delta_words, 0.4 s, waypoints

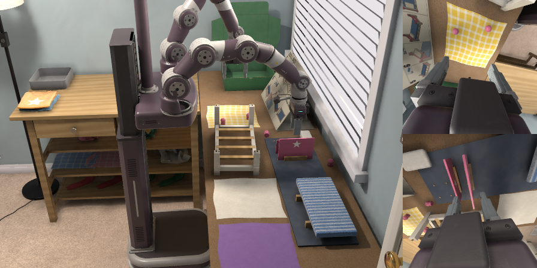R 382 952 1673, 0 100 0, 4 0 -100, 48. L 149 883 2098, 0 100 -1, -100 0 -9, 94. Base. Camera 1876, -1 50 86, 100 2 0

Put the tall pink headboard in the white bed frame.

R right 8 down 4 away 1 tipright 1 open 5 L right 0 B500500500
